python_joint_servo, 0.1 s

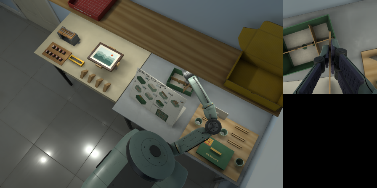R joints 30 107 -80 94 90 -93 -110, 787 162 167, 31 -3 -95, -9 -100 0, 2. Torso joints 609. Base. Camera 39 -130 1763, 25 30 -92, 65 -76 -7
arm.servo_j([0.527, 1.865, -1.395, 1.641, 1.579, -1.617, -1.915])
arm.gripper.move(0.002)
torso.move(0.609)
base.move(0.000, 0.000, 0.000)

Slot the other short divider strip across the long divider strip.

arm.servo_j([0.409, 1.838, -1.429, 1.559, 1.549, -1.554, -2.034])
arm.gripper.move(0.000)
base.move(0.000, 0.000, -0.001)
